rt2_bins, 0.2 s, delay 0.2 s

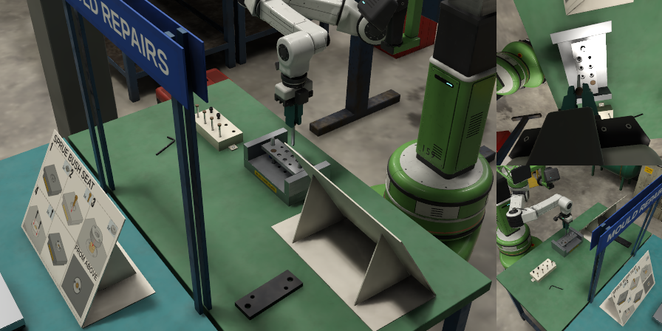R 705 113 1052, 0 0 -100, 100 5 0, 14. Base. Camera 1597 1391 2103, -40 -68 -61, -85 52 -3

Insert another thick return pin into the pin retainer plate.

0 129 132 119 128 128 128 255 128 128 128
